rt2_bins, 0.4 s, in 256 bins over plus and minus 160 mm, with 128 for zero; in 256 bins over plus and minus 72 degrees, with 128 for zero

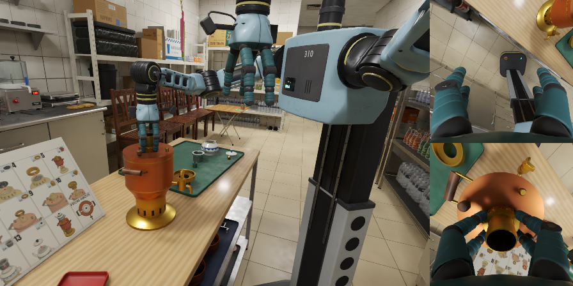R 556 -112 264, 1 0 -100, -14 99 0, 41, tips 19 -28 130, 19 29 130, -19 28 131, -19 -28 131. L 362 196 464, 0 0 -100, 0 -100 0, 112, tips 19 66 131, 19 -66 131, -19 -66 131, -19 66 131. Base. Camera 532 629 510, -24 -92 -31, -97 24 5

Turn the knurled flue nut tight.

0 128 128 128 128 128 128 105 128 95 137 128 173 145 128 173 145 128 83 145 128 128 128 128 128 128 0 128 128 128 128 128 128 128 128 128 128 128 128 128 128 128
